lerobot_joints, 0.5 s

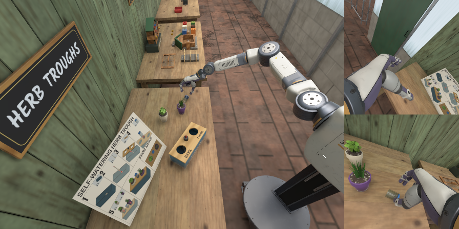R joints 67 111 -95 76 126 -20 -4, 338 -793 81, 30 9 -95, 68 -71 15, 49, tips 15 15 124, 24 79 125, 6 79 125, -10 40 66, -22 39 60. L joints 40 31 -12 132 34 -89 103, 558 158 314, 51 -77 -39, -80 -59 11, 96, tips 15 12 123, 21 -106 124, 4 -106 125, -13 -107 122, -28 -104 102. Torso joints 691. Camera 724 -15 859, -20 -62 -76, -91 40 -8
{"right_j1.pos": 66.6, "right_j2.pos": 110.6, "right_j3.pos": -94.8, "right_j4.pos": 76.3, "right_j5.pos": 126.2, "right_j6.pos": -19.9, "right_j7.pos": -3.9, "right_grip.pos": 51, "right_thumb_x.pos": 15.1, "right_thumb_y.pos": 14.7, "right_thumb_z.pos": 124.2, "right_index_x.pos": 24.3, "right_index_y.pos": 78.7, "right_index_z.pos": 125.1, "right_middle_x.pos": 6.1, "right_middle_y.pos": 78.5, "right_middle_z.pos": 125.5, "right_ring_x.pos": -10.0, "right_ring_y.pos": 40.5, "right_ring_z.pos": 65.8, "right_little_x.pos": -21.6, "right_little_y.pos": 39.1, "right_little_z.pos": 59.8, "left_j1.pos": 39.9, "left_j2.pos": 30.8, "left_j3.pos": -11.7, "left_j4.pos": 131.6, "left_j5.pos": 34.2, "left_j6.pos": -88.7, "left_j7.pos": 103.5, "left_grip.pos": 100, "left_thumb_x.pos": 15.0, "left_thumb_y.pos": 12.0, "left_thumb_z.pos": 123.1, "left_index_x.pos": 21.1, "left_index_y.pos": -105.6, "left_index_z.pos": 124.2, "left_middle_x.pos": 4.0, "left_middle_y.pos": -106.2, "left_middle_z.pos": 125.3, "left_ring_x.pos": -12.6, "left_ring_y.pos": -106.9, "left_ring_z.pos": 121.5, "left_little_x.pos": -28.2, "left_little_y.pos": -104.4, "left_little_z.pos": 102.2, "t1.pos": 690.9}

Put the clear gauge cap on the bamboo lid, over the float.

{"right_j1.pos": 85.8, "right_j2.pos": 111.2, "right_j3.pos": -107.4, "right_j4.pos": 70.9, "right_j5.pos": 140.2, "right_j6.pos": -26.1, "right_j7.pos": -20.2, "right_grip.pos": 51, "right_thumb_x.pos": 15.2, "right_thumb_y.pos": 14.6, "right_thumb_z.pos": 124.2, "right_index_x.pos": 24.2, "right_index_y.pos": 78.8, "right_index_z.pos": 125.1, "right_middle_x.pos": 6.1, "right_middle_y.pos": 79.0, "right_middle_z.pos": 125.4, "right_ring_x.pos": -10.0, "right_ring_y.pos": 40.5, "right_ring_z.pos": 65.4, "right_little_x.pos": -21.5, "right_little_y.pos": 39.1, "right_little_z.pos": 59.9, "left_j1.pos": 39.9, "left_j2.pos": 30.8, "left_j3.pos": -11.7, "left_j4.pos": 131.7, "left_j5.pos": 34.1, "left_j6.pos": -88.8, "left_j7.pos": 103.5, "left_grip.pos": 100, "left_thumb_x.pos": 15.0, "left_thumb_y.pos": 12.0, "left_thumb_z.pos": 123.1, "left_index_x.pos": 21.1, "left_index_y.pos": -105.6, "left_index_z.pos": 124.2, "left_middle_x.pos": 4.0, "left_middle_y.pos": -106.2, "left_middle_z.pos": 125.3, "left_ring_x.pos": -12.6, "left_ring_y.pos": -106.9, "left_ring_z.pos": 121.5, "left_little_x.pos": -28.2, "left_little_y.pos": -104.4, "left_little_z.pos": 102.2, "t1.pos": 690.9}
